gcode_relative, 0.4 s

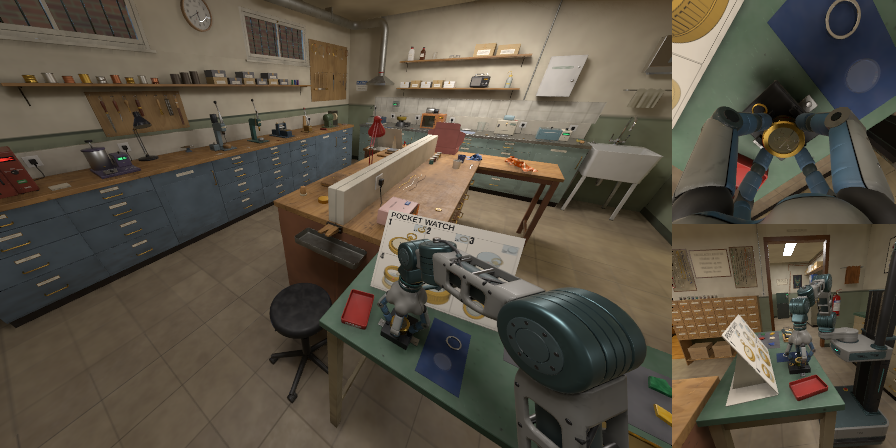R 461 328 53, 0 0 -100, -99 -11 0, 50, tips 0 -35 157, 34 0 157, 0 34 157, -35 0 157. Base. Camera 11 219 658, 67 53 -52, 62 -78 0

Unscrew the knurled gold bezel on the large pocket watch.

G91 G1 X0.3 Y-0.3 Z0.3 A0.1 B-0.5 C17.5 S52.7
M100 (thumb) 0.0 -10.6 2.5
M100 (index) 13.8 0.0 3.5
M100 (middle) 0.0 15.1 4.6
M100 (ring) -13.5 0.0 3.5
